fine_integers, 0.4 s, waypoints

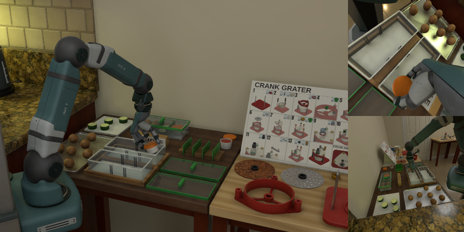R 480 160 71, 39 -46 -80, -52 60 -60, 31, tips 15 14 124, 15 75 126, 6 45 64. Base. Camera -136 -1217 797, 43 82 -38, 89 -46 -1
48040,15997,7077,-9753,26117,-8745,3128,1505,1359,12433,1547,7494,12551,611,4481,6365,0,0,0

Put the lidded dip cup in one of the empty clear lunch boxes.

47966,15971,4697,-9756,26098,-8738,1641,1571,2186,12367,1618,6656,12443,612,4483,6355,22,0,0
